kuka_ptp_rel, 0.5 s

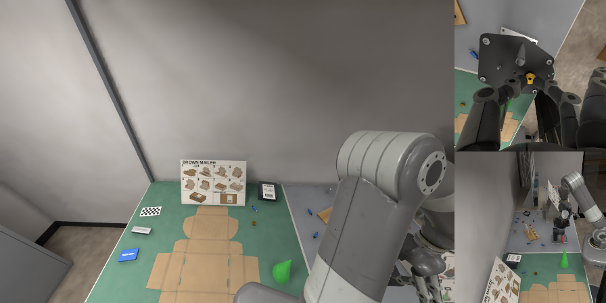R joints -7 29 -64 119 11 63 59, 345 -321 244, -8 1 -100, -85 -52 6, 9, tips 0 -17 175, 30 117 164, 0 15 176, -30 119 161. Torso joints 841. Base. Camera 21 181 903, 75 22 -62, 28 -96 0

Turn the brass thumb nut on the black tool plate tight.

PTP_REL {A1 -13.40, A2 15.97, A3 -16.84, A4 1.91, A5 12.04, A6 5.79, A7 46.86}
GRIP(0.0)
SET_index({index_x 0.0, index_y -6.1, index_z 4.3})
SET_middle({middle_x 0.0, middle_y 0.2, middle_z 1.0})
SET_ring({ring_x 0.0, ring_y -10.9, ring_z 6.8})
